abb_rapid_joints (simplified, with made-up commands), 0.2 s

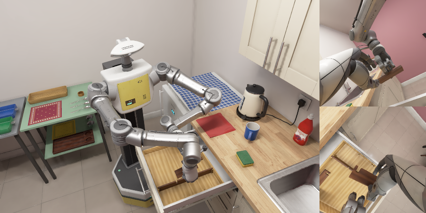R joints 87 22 -75 59 99 -92 62, 682 0 996, -72 11 -68, 68 -11 -73, 21, tips 15 24 122, 17 75 123, 7 48 68, -11 46 60. L joints 71 41 -98 122 -21 -96 110, 634 34 1043, 76 -4 -65, -65 4 -76, 38, tips 14 -24 134, 26 -78 135, 7 -78 135, -11 -43 71. Torso joints 744. Base. Camera 1227 -428 1955, -69 38 -61, 52 85 -6
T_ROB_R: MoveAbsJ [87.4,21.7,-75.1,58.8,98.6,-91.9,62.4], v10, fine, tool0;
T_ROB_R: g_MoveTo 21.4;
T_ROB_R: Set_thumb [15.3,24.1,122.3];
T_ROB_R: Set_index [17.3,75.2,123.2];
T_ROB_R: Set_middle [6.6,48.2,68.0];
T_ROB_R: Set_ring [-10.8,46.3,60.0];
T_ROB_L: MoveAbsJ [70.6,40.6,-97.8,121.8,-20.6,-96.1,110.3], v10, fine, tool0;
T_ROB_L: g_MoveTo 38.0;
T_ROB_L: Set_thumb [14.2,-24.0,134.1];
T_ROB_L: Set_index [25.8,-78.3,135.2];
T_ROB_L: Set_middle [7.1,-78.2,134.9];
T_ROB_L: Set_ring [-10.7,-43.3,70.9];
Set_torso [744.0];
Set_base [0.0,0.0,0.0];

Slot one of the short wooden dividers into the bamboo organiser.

T_ROB_R: MoveAbsJ [87.4,21.6,-75.1,58.7,98.6,-91.9,62.3], v10, fine, tool0;
T_ROB_R: g_MoveTo 5.9;
T_ROB_R: Set_thumb [14.3,34.1,119.3];
T_ROB_R: Set_index [18.4,67.0,121.6];
T_ROB_R: Set_middle [6.6,48.0,67.8];
T_ROB_R: Set_ring [-10.8,45.9,60.1];
T_ROB_L: MoveAbsJ [69.6,39.9,-98.4,118.6,-22.6,-94.4,111.3], v80, fine, tool0;
T_ROB_L: g_MoveTo 29.4;
T_ROB_L: Set_thumb [15.1,-28.5,134.1];
T_ROB_L: Set_index [25.8,-74.4,135.2];
T_ROB_L: Set_middle [7.1,-74.3,134.9];
T_ROB_L: Set_ring [-10.7,-43.1,70.5];
